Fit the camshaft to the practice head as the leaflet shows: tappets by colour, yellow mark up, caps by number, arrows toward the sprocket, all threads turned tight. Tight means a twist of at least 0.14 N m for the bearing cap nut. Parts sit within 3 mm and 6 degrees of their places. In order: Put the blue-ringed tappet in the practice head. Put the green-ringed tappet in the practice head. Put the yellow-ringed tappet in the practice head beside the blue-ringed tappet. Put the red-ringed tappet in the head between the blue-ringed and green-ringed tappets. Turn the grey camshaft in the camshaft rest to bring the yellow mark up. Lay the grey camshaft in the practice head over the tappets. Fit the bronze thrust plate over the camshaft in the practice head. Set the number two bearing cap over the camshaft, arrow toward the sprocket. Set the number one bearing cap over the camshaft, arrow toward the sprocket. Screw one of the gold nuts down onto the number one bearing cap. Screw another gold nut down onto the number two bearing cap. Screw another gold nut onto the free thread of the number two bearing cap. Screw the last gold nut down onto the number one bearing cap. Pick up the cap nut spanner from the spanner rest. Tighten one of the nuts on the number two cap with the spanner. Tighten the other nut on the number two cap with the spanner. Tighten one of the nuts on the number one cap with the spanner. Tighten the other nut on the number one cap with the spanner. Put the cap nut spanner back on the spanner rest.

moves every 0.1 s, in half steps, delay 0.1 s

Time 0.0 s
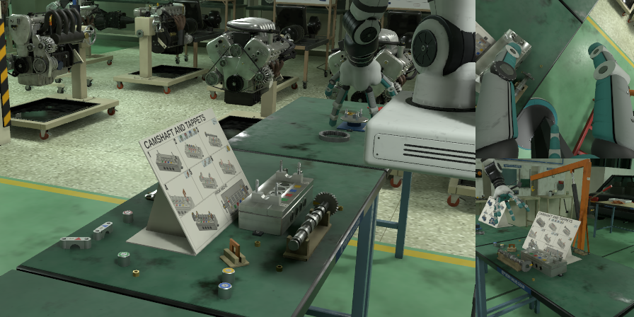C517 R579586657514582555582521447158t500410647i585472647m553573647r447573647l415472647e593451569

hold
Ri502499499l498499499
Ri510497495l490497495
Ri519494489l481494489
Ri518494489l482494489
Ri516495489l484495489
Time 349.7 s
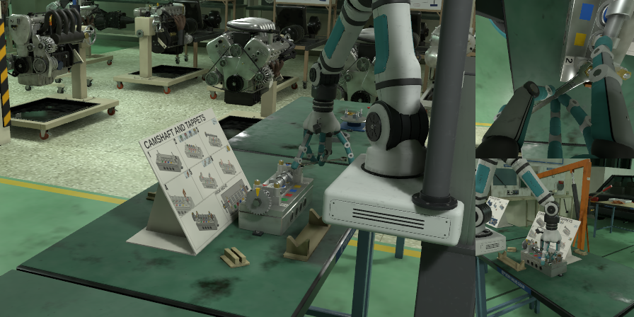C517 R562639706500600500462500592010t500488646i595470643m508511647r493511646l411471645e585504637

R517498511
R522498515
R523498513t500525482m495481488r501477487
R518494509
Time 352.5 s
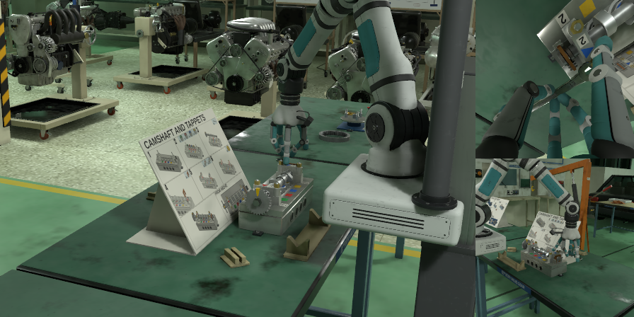C517 R539638722500600500408500538009t500487646i595470643m508510646r493510646l411471645e575511652

R498498493500496500500
R502498490500510500500
R502498488
R500500487498500499500
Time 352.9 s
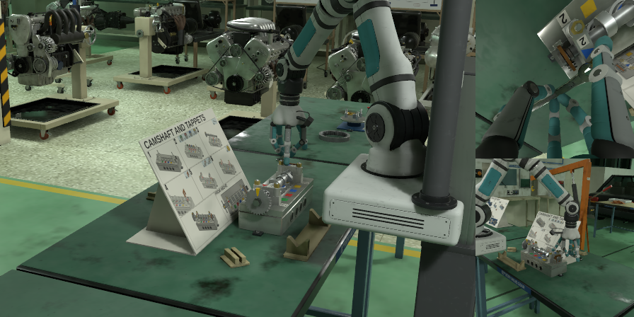C517 R539639722500600501407500537010t500487646i595470643m507510645r492510646l411471645e574511651

R498500489498496499500
hold
Rt500526481m499482491r504478487
hold
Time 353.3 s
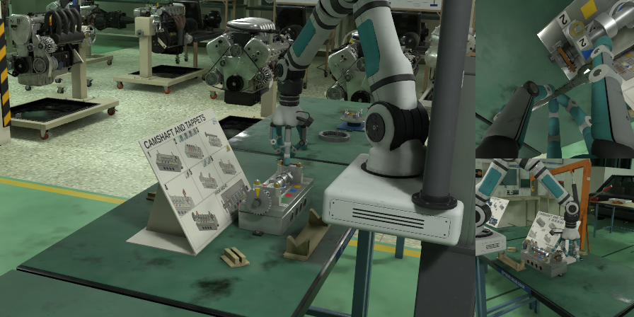C517 R539639722500600501407500536010t500487646i595470643m506510645r491510646l411471645e574511651

R501498492
R501496503
R501488520
R503474516
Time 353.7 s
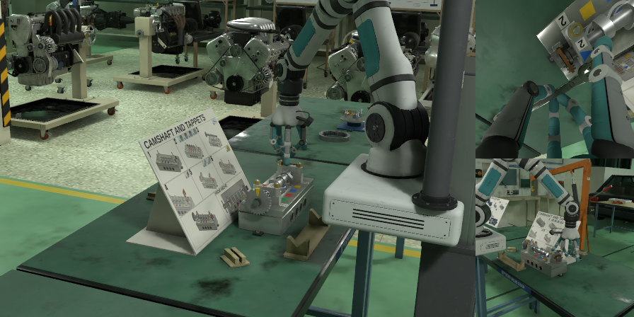C517 R539638722500600500407500536010t500486646i595470643m507510646r491509646l411471645e574511651

R501462503
R502470494
hold
hold
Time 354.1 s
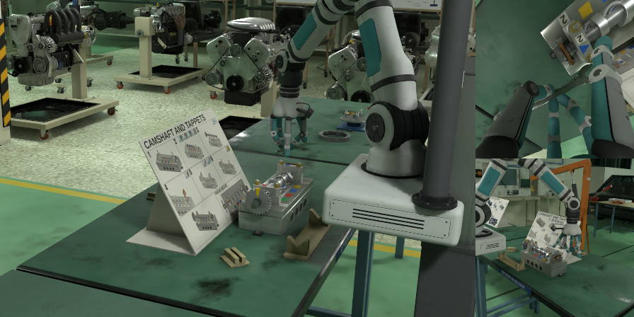C517 R539633723500600500407500536010t500486646i595470643m506510646r491509646l411471645e575510650

hold
Rm499482490r505479487
R500500500
R500510500500494500500
R500520500500488500500
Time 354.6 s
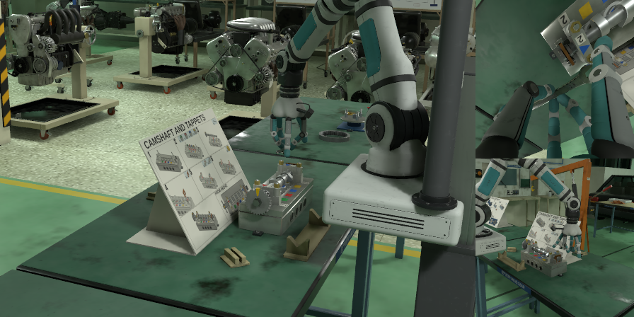C517 R539633723500600500407500536010t500486646i595470643m506510646r491509646l411471645e575510650

R501522498
R501516496
R503508493
R503504491
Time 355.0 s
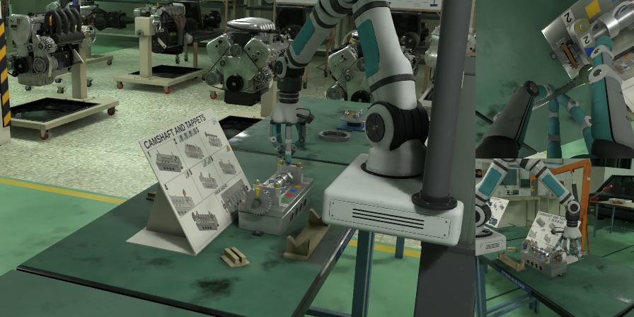C517 R539638723500600500405500531009t500486646i595470643m506510646r491509646l411471645e574512652

R502500490501506503500t499527481m500482491
R501498492501508503500
R500496496500496500500
R496498499500484500500
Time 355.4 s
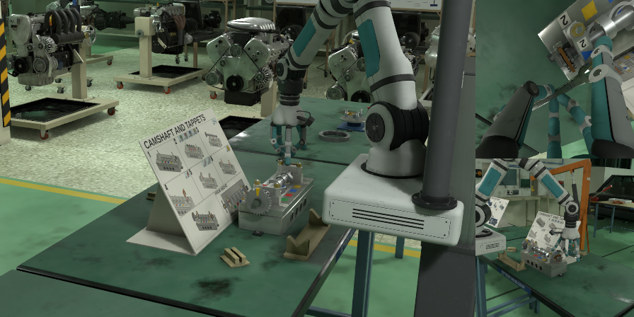C517 R539638722499600500406499534010t500487646i595470643m507510646r492509646l411471645e575511651

R499498497500494500500
R502498494500510500500
R503500493
R501502492500498500500t499527480r505479487
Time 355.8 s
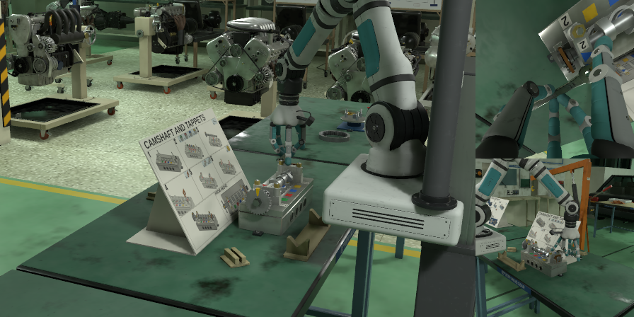C517 R538638721500600500405500532010t500487646i595470643m507510646r492509646l411471645e574511651

Rt499527480
Rt499527480
Rt499527480
Rt499527480
Rt499527480
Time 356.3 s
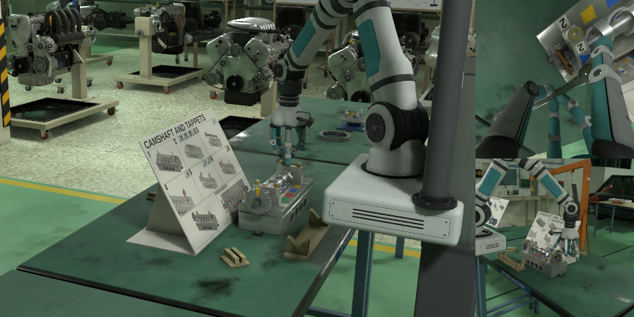C517 R538639720500600500405500531010t500487646i595470643m507510646r492509646l411471645e574511651

R501498492t499527480r506480487
R502498488500502500500t498527480
R509498486500516500500t498527480m501481490
R519498490500530500500t498527480
R521500489500538500500t498527480
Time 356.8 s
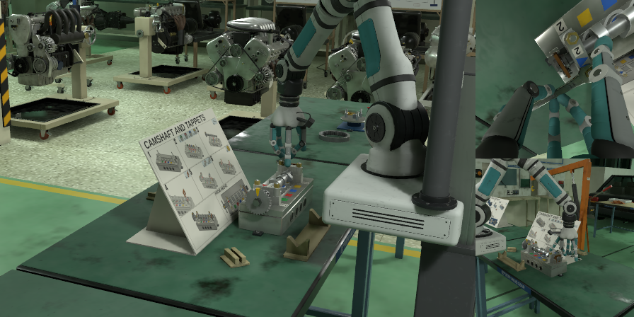C517 R539639719500600500406500535010t500487646i595470643m507510646r492510646l411471645e575510649

R522500487500540500500t498527480
R521498484500540500500t498527481
R521498482500538500500t498526481
R520498482500538500500t498526481
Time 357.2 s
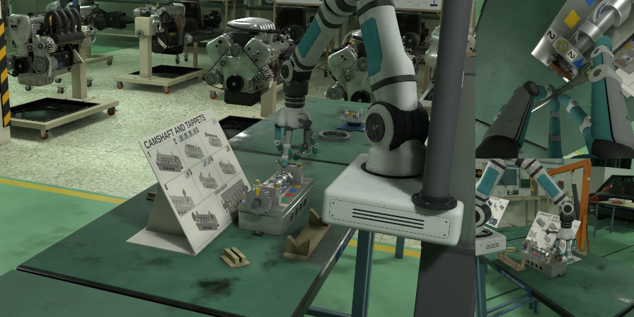C517 R543639717500600500420500560010t500487646i595470643m507510646r492510646l411471645e577509648

R518498481500540500500t498526481
R517498478500540500500t498526481
R517500477498540499500t498526481
R515500476497540501500t498526481
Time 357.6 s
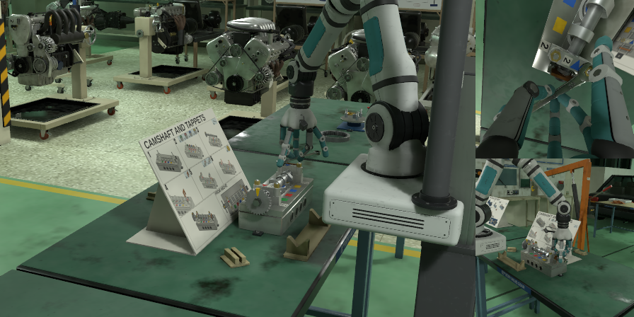C517 R546639714500600501440499580010t500487646i595470643m507510646r493510646l411471645e579508645

R513498475499538502500t498526481m500481490
R512498473500538500500t498526481r505478487
R510500472498540499500t498526481
R509500471498540499500t498526481
